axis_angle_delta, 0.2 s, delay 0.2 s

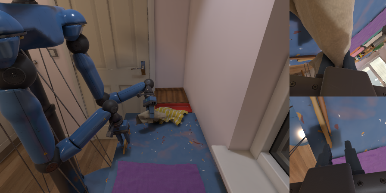R 323 -16 897, 21 0 -98, 98 0 21, 29. L 460 162 925, 6 -73 -69, 56 -55 63, 19. Base. Camera 494 -612 1504, -7 87 -48, 100 6 -5

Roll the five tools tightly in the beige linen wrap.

right position: 0.0 0.0 0.0
left position: 0.4 -1.5 -1.3; rotation: 0.61 0.64 0.46 14.2; gripper: 1.6
base: 0.0 0.0 0.0
